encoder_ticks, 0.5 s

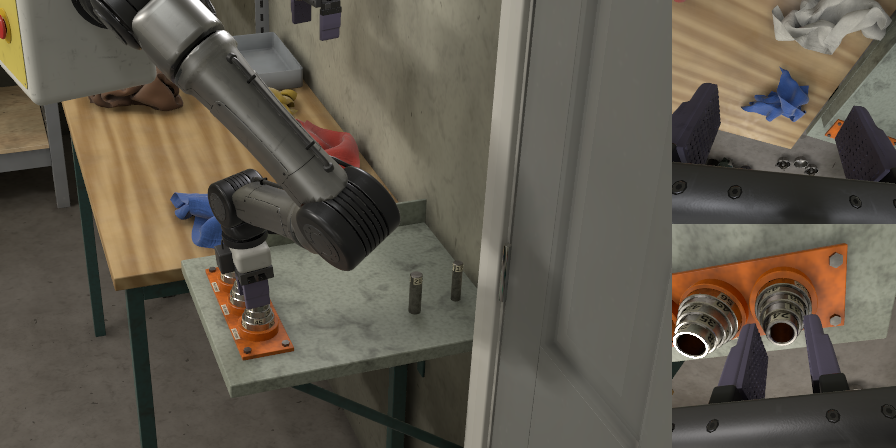R joints 34 47 -103 125 19 -76 106, 205 -183 82, 10 -1 -100, -20 -98 -1, 32. L joints 61 40 -63 92 68 -98 46, 562 240 329, 0 0 -100, 0 -100 0, 94. Torso joints 566. Camera -450 -1513 1057, 45 74 -50, 86 -51 1
2435,2581,873,3465,2266,1188,3253,32,2747,2499,1326,3094,2827,937,2570,94,566

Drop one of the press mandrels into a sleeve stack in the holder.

2572,2618,917,3418,2476,1242,3122,32,2747,2499,1327,3095,2827,937,2570,94,566
